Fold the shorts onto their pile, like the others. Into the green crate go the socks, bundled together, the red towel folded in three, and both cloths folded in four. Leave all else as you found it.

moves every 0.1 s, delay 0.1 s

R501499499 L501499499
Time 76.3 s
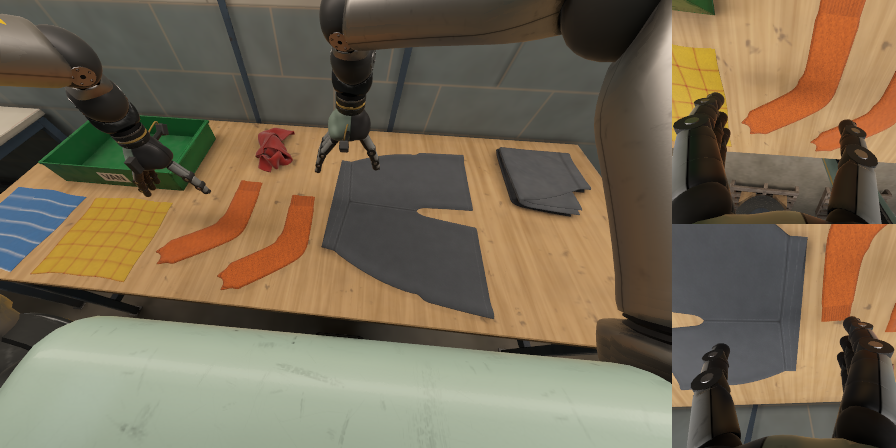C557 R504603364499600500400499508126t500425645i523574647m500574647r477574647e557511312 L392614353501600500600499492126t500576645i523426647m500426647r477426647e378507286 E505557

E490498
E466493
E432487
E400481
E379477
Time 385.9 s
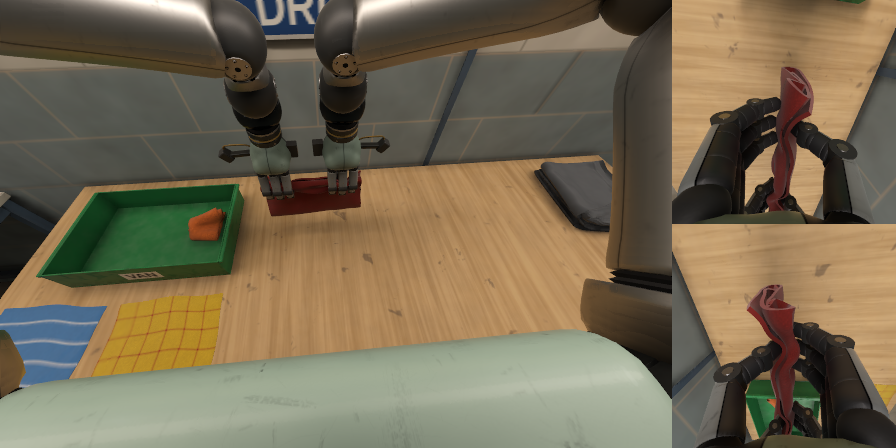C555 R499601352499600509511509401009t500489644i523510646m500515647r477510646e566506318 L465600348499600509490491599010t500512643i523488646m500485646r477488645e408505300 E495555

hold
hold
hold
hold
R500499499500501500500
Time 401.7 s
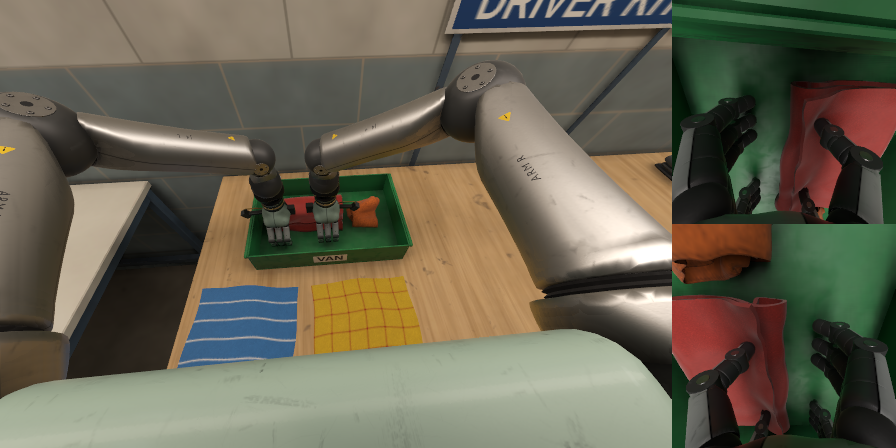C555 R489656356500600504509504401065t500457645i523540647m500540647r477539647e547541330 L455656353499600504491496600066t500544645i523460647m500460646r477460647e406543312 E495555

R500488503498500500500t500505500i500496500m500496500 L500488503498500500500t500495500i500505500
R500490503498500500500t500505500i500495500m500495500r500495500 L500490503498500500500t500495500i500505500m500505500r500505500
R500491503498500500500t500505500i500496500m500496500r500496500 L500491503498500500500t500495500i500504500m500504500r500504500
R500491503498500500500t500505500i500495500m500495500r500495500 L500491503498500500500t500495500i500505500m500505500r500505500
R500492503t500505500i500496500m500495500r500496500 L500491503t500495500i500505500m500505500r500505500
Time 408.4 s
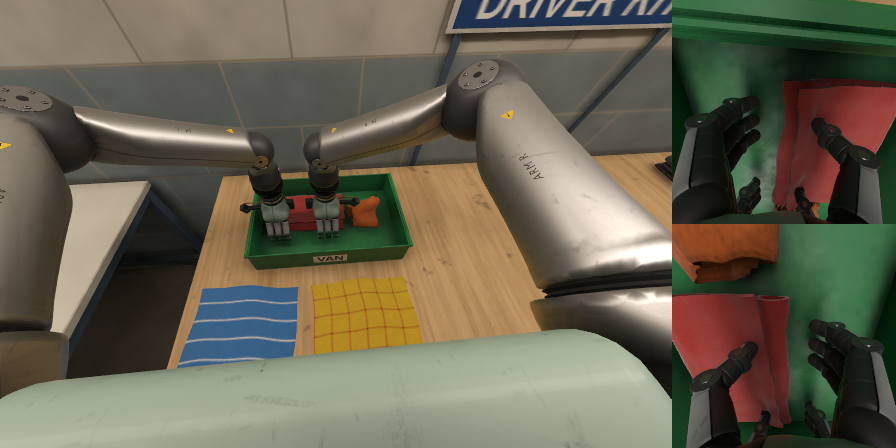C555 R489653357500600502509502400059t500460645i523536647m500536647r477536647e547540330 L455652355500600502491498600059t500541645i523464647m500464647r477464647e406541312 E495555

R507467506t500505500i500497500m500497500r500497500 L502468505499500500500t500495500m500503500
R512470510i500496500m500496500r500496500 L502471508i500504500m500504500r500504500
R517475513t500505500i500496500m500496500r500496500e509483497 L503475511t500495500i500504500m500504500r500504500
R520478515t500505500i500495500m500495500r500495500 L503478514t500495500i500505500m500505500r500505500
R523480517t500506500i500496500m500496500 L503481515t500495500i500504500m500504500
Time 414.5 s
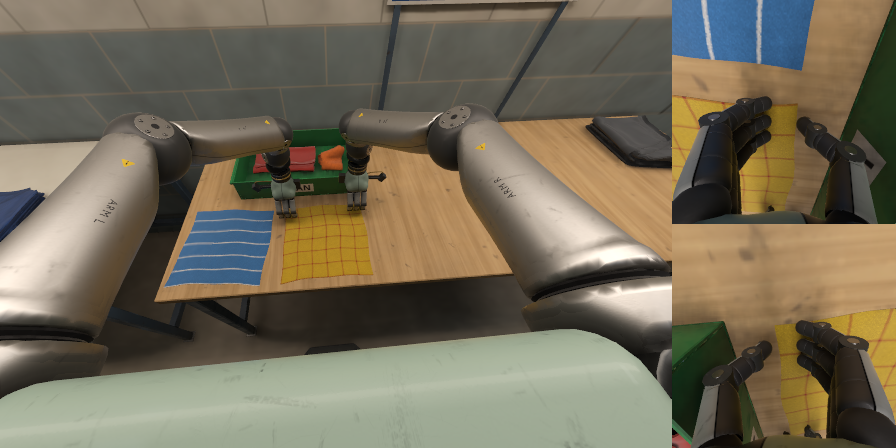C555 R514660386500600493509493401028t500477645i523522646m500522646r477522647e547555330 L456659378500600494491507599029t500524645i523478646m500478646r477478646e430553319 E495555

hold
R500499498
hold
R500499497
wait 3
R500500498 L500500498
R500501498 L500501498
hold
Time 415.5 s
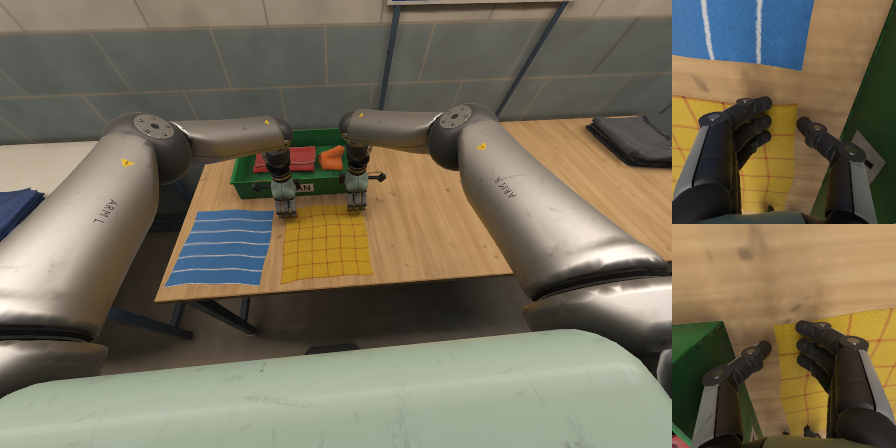C555 R513660385500600493509493401029t500476645i523522646m500522646r477522647e547555330 L456660378500600494491506599029t500524645i523478646m500478646r477478646e430553319 E495555

hold
hold
R501500498 L500501498
R501501498
L500501498t500501501
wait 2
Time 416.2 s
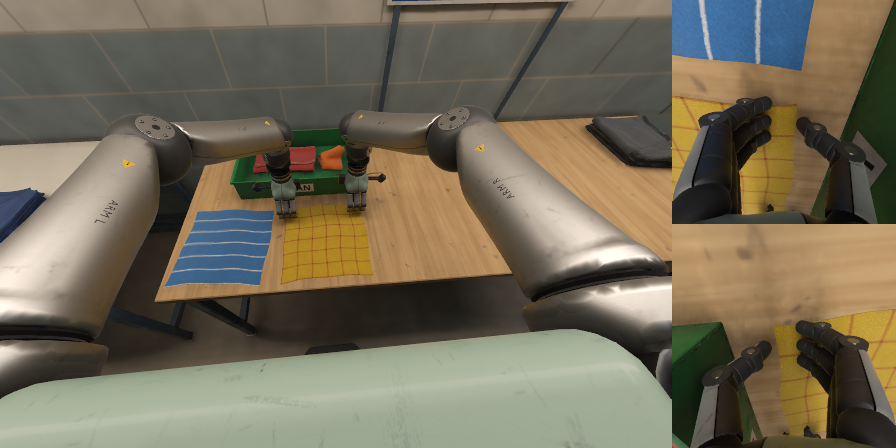C555 R513661386500600494509494401029t500476645i523522646m500522646r477522647e547555330 L456660378500600494491506599028t500523645i523478646m500478646r477478646e430553319 E495555

hold
R500500498499500500500t500501500i500499500m500499500r500498500 L500501497498500500500t500500501i500501500m500501500r500501500
R500500497498500500500r500499500 L500501496497500500500t500499500
R500500496497500500500t500506498i500497499m500497499r500496499 L500502496497500500500t500494498i500503499m500503499r500503499
R501500495t500509497i500496499m500496499r500495498 L500502495t500490497i500504499m500504499r500504499
R501500495498500500500t500513496i500494498m500494498r500494498 L501502494498500500500t500487496i500506499m500506499r500506499
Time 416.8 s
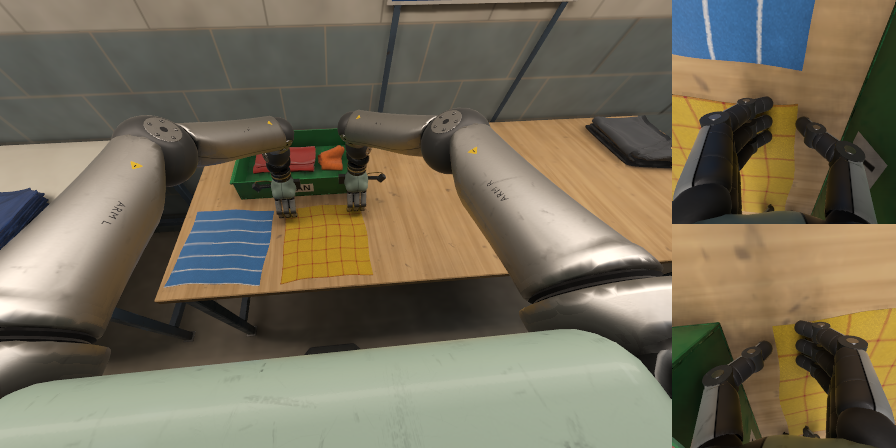C555 R513661385500600491509491401025t500479644i523520646m500521646r477520646e545556330 L456660378500600491491509599024t500521644i523479646m500479646r477480646e432554319 E495555

R501499496t500508498i500496499m500496499 L500501494498500500500t500491497i500504499r500504499
R500499496499500500500t500507498i500495499m500495499r500496499 L500500495498500499500t500492498i500505499m500505499r500505499
R501498496498500499500t500494504i500503502m500503502r500503502 L500499496498500499500t500493498i500505499m500505499r500505499
Rt500496504i500500502m500500502r500500502 Lm500505499r500505499
Ri500499501m500498501r500499501 Lt500495499i500504499m500504499r500504499
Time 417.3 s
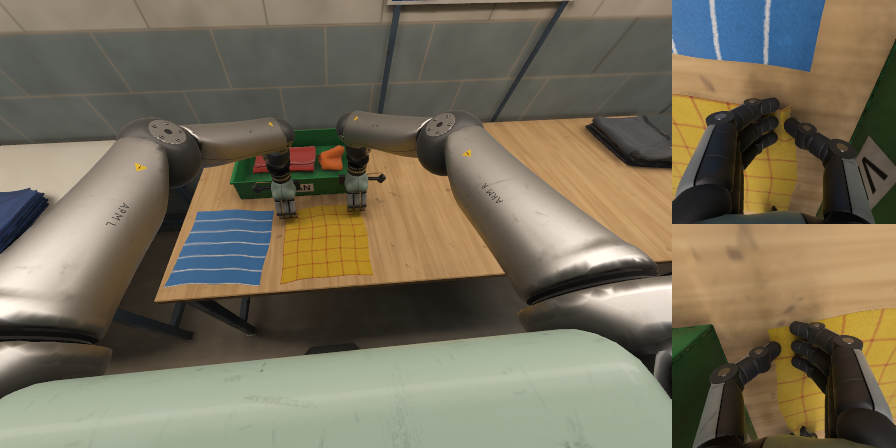C555 R513661384501599488509487401014t500486643i523516646m500517646r477516646e543557330 L456661376502599488492512599004t500508640i523487644m500487645r477487644e433555319 E495555

Rt500502500i500498500m500498500r500498500 Li500503500m500504500r500503500
Rt500507498i500496499m500496499r500496499 Lt500496500i500503500r500503500
Rt500512495i500493498m500494498r500493498 Lt500496499i500503500m500504499r500503500
Rt500512495i500493498m500493498r500493498 Lt500495499i500503500m500505499r500503500
Rt500509496i500494498m500494498r500494498 Li500503500m500506499r500503500
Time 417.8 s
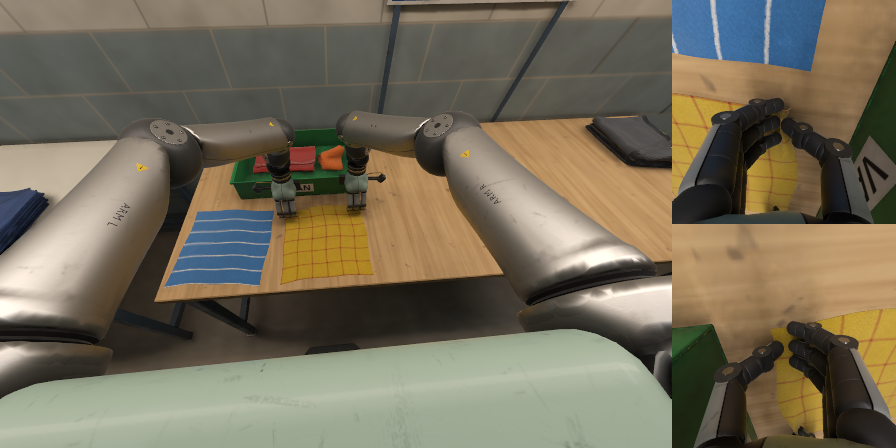C555 R514661384501599487509487401001t500493642i523511645m500512645r477511645e542557329 L456660376501599488492512599000t500505641i523491644m500488645r477492644e433555319 E495555

Rt500506498i500496499m500496499r500496499 Lt500495498
Rm500496499 Lt500494498i500502500m500507498r500503500
Rt500492505i500505503m500502502r500504503 Li500502500m500508498
Rt500495505i500502503m500499502r500502503
Rt500498504i500499502m500497501r500499502 Lt500493497i500502499m500509497r500502499
Rt500502501i500496500m500495500r500496500 Lr500502499
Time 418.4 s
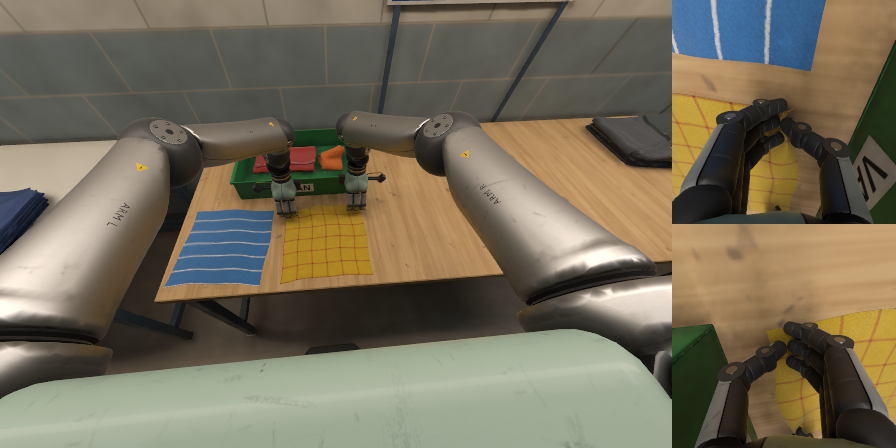C555 R514661384501599487509487401001t500493643i523510646m500511647r477509646e542557329 L456660376501599488492512599000t500505641i523495644m500488646r477495644e433555319 E495555

Rt500504501i500495500m500494500r500495500 Li500502500
Rt500502500i500498500m500497500r500498500
R500498497t500493500i500504500m500502499r500505500 L500499498
R500496497t500491500i500506500 Lm500510497
R501494497501500500500t500495499i500502500m500499499r500502500 L499498498
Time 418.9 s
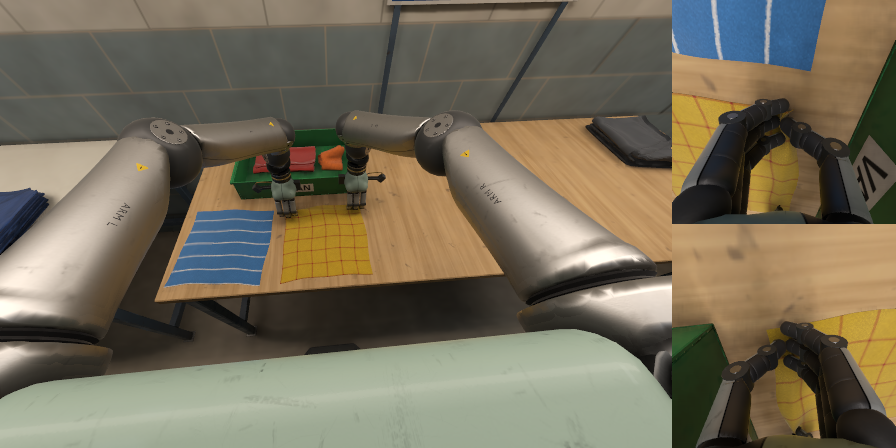C555 R513660384501599488509487401000t500493645i523506646m500509648r477506647e543557330 L456660376501599488492512599000t500504642i523497644m500488646r477496644e433554319 E495555

R501492496504500501500t500499500i500501500m500499500r500501500 L499497498r500501500
R501493497504500501500t500498500i500503500m500503500r500503500 L500496498t500492497
Rt500497500 L501496497r500501500
R500499499i500504500m500504500r500504500 L500497497i500501500r500501500
R499501500t500497500 L499497498t500492496m500511496r500502500
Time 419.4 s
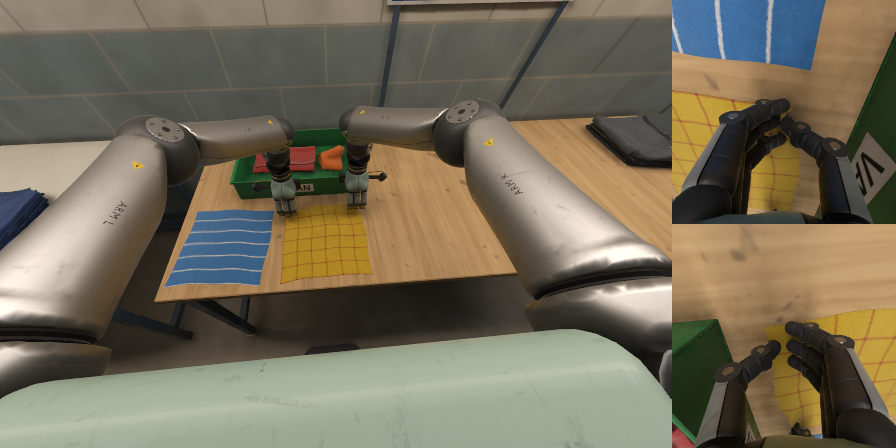C555 R513658383500600492509492401007t500487645i523511646m500511647r477511646e549553330 L456659376501599488492512599000t500504642i523497644m500488647r477497644e432554319 E495555

Rt500497500i500503500m500503500r500503500 L499497498
R501501499t500494500i500506500m500506500r500506500 L500497498t500492496i500501500m500512496
R501501498t500492500i500509500m500509500r500509500 L500497498
R500502498t500490500i500511500m500511500r500511500 L501496498
Rt500490500i500509500m500509500r500509500 L500496497t500491496
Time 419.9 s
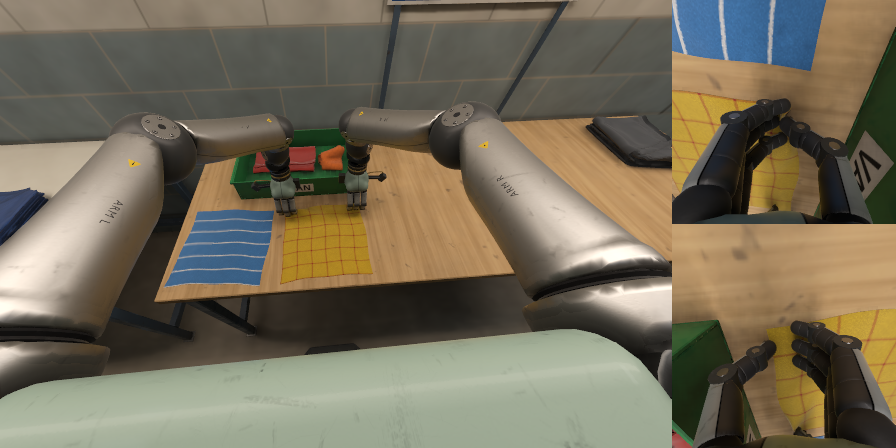C555 R513659384500600491509491401020t500481645i523518646m500518647r477518646e548554330 L456658376501599488492512599000t500504642i523498644m500488647r477499644e432553319 E495555

R500501498t500493500m500506500r500506500
L500498498i500501500r500501500
R501500498 Lm500513496
Lt500491495
Li500501499
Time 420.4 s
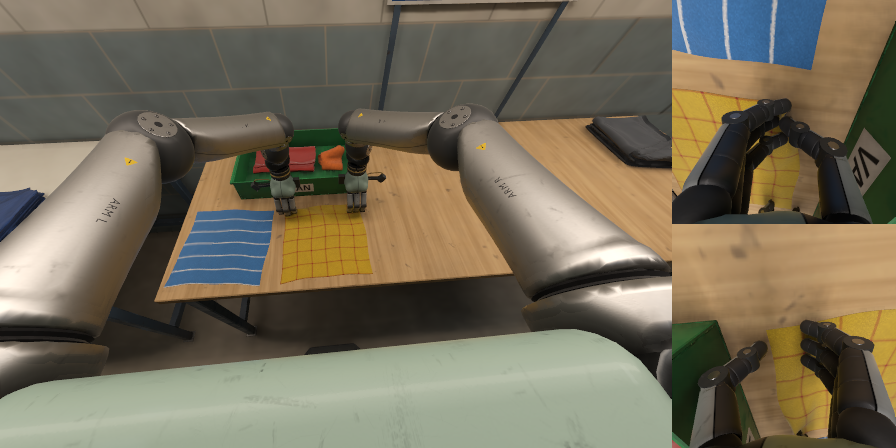C555 R513660384500600492509492401039t500471645i523527646m500527647r477527647e547555330 L456657375501599488492512599000t500504643i523499644m500487648r477499644e432552319 E495555

Lt500490495r500501499
hold
R500500498 Lr500501500
hold
R500500498 Lm500514494
R501500498
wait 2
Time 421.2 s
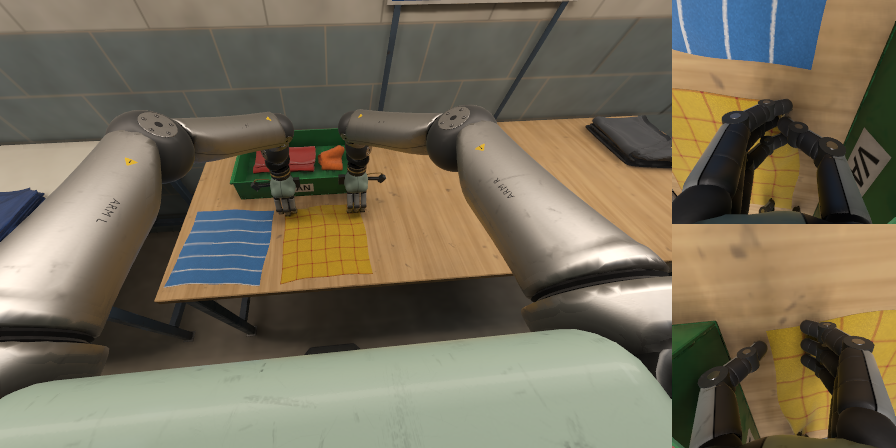C555 R513660384500600492509492401039t500471645i523527646m500527647r477527647e547555330 L456657375501599488492512599000t500502642i523500643m500487649r477500644e432552319 E495555

hold
R500500498
R500501498
hold
hold
R500501498
R500502498
R500502497
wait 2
R501502496t500501500i500498500m500498500r500498500
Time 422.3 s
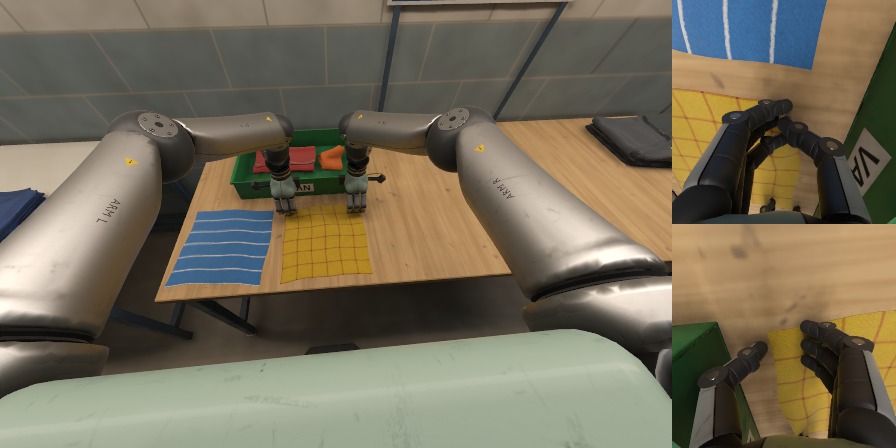C555 R513661384500600492509492401038t500472645i523527646m500527647r477527647e547556330 L456657376501599488492512599000t500502642i523500643m500487649r477500644e432552319 E495555

R501502495t500502500i500499500r500499500
R501502494498500500500t500507498i500497499m500496499r500496499
R501502494497500500500t500510498i500496499m500496499r500496499
R501502494497500499500t500513497i500494499m500494499r500494499
R500501494t500509498
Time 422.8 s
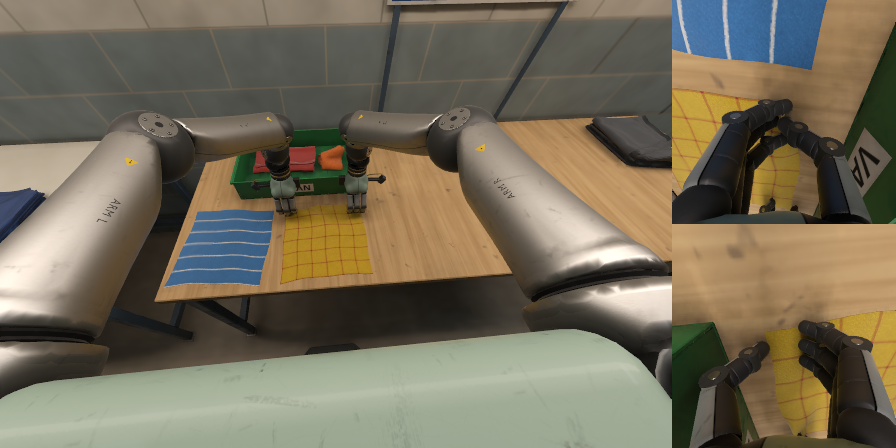C555 R513661384500600491509491401030t500476643i523524646m500524646r477524646e547556330 L456657375501599488492512599000t500502642i523500643m500487649r477500644e432552319 E495555

R501500495498500500500t500509498i500494499m500494499r500494499
R502499495497500500500t500505499
R501499496t500507498i500494499m500494499r500494499
R500499496498500500500t500506498i500495499m500495499r500495499
R501499496497500500500t500506498i500495499m500495499r500495499
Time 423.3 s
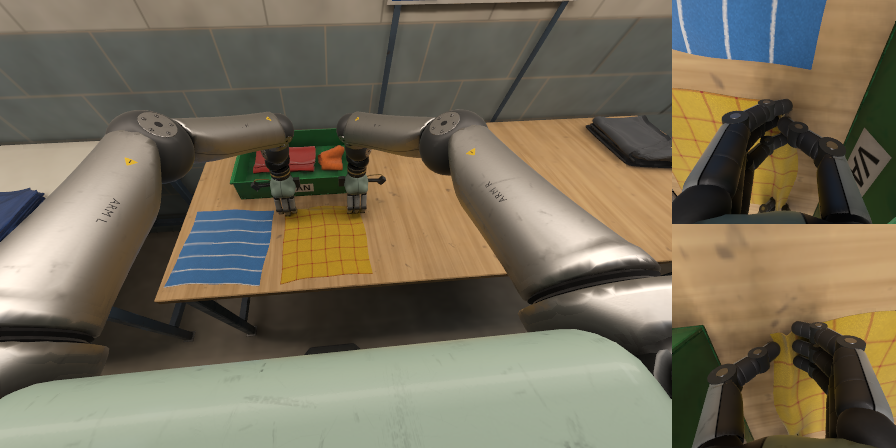C555 R513661382501599487509487401012t500487641i523517645m500516645r477517645e544557330 L456657375501599488492512599000t500502642i523500643m500487649r477500644e432552319 E495555

R501499496497500499500i500496500m500496500r500496500
Rt500504500i500497500m500497500
R500499497499500500500i500497500m500497500r500497500
R501499497t500504500i500497500m500496500r500497500
Rt500504499i500497500m500495499r500497500 L500499498
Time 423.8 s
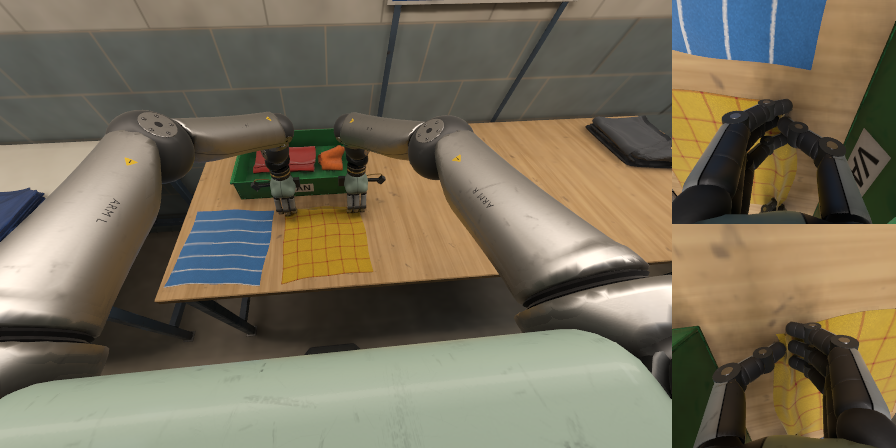C555 R514661381501598482509482402002t500493640i523511644m500512645r477511644e540559329 L456657375501599488492512599000t500502642i523500643m500487649r477500644e432552319 E495555

Rt500505499i500497500r500496500
Ri500497499m500494498
Rt500506498r500497499
Ri500498500m500493498r500497499
Rt500506498i500498500m500492498
hold
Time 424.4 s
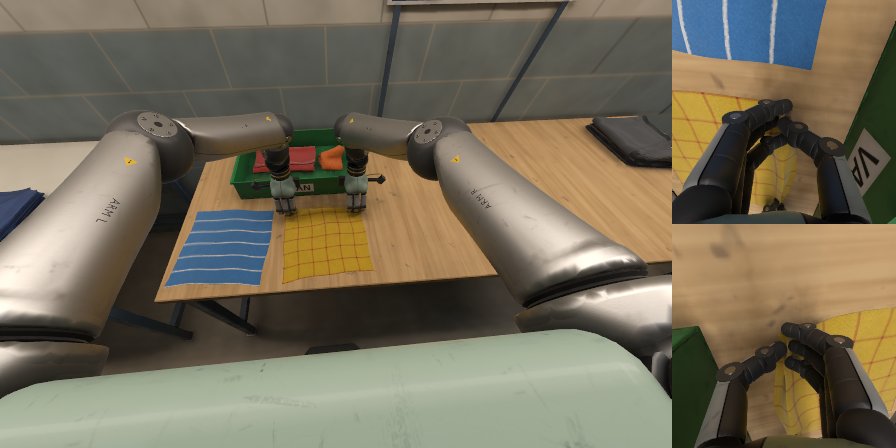C555 R514661381501598482509482402000t500494642i523505644m500512646r477506644e540559329 L456657375501599488492512599000t500502642i523500643m500487649r477500644e432552319 E495555

Rt500507497i500498500r500498500
Rm500491497
R501499497 L500498498
R502496496502500500500t500508497i500499500r500498500 L500495497501500501500
R502491495505500500500 L500490496503500501500
R502483493509500501500i500499500m500490497r500498499 L500483494506500501500
R501477491512500501500i500498500m500489497r500498499 L500477492509500501500
R501474489512500501500t500508496 L501475489509500500500
